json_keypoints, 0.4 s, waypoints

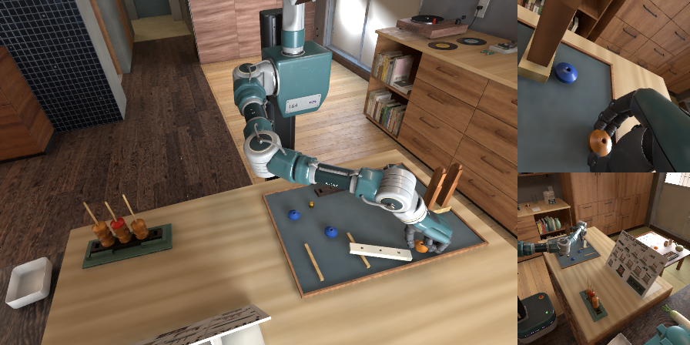R 673 88 823, 1 2 -100, 42 91 2, 26, tips 15 26 124, 24 67 125, 6 67 125, -10 40 62, -21 39 56. Base. Camera 980 -398 1444, -74 20 -64, 30 95 -6
{"arm": {"points": [671.5, 86.2, 942.6, 663.5, 67.3, 822.2, 682.7, 108.9, 823.1], "thumb": [15.1, 26.1, 124.1], "index": [23.8, 66.5, 125.2], "middle": [6.5, 67.4, 125.4], "ring": [-9.7, 40.2, 61.8], "little": [-21.0, 39.4, 56.1]}, "base": [0.0, 0.0, 0.000]}

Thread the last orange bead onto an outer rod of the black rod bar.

{"arm": {"points": [665.4, 72.1, 973.4, 659.6, 59.3, 853.1, 674.3, 88.0, 853.7], "thumb": [15.2, 30.2, 123.2], "index": [23.2, 64.1, 125.1], "middle": [6.5, 63.9, 124.4], "ring": [-9.7, 40.8, 57.9], "little": [-20.9, 40.4, 53.3]}, "base": [-0.1, -0.2, 0.000]}
